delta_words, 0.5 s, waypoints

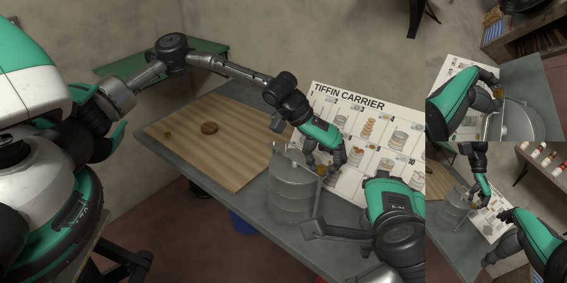R 222 428 320, 14 92 36, 34 -39 86, 96, tips 15 -12 123, 21 106 124, 4 106 125, -13 107 122, -28 104 102. L 211 500 523, 3 100 0, -92 3 40, 18, tips 15 -31 124, 25 -63 126, 6 -64 125, -10 -41 58, -21 -40 53. Base. Camera 706, -6 60 80, 99 10 0

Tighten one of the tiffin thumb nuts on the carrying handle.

R near 1t500500500i500500500r500500500 L away 1 ccw 28 open 7t500504500i500496500m500496500r500501501l500500501 B500500500
